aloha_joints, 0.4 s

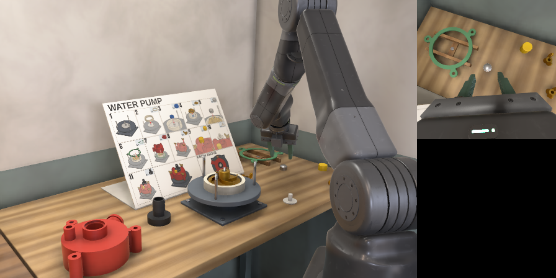R joints 51 54 80 -41 26 -111, 393 -588 67, 4 -50 -86, -100 -8 0, 50. Torso joints 441. Base. Camera 37 652 484, 43 -86 -28, -89 -46 1
[0.885, 0.938, 1.398, -0.714, 0.459, -1.938, 0.46, 0.441, 0.000, 0.000, 0.000]

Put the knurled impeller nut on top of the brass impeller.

[0.906, 0.964, 1.354, -0.684, 0.454, -1.992, 0.46, 0.441, 0.000, 0.000, 0.000]
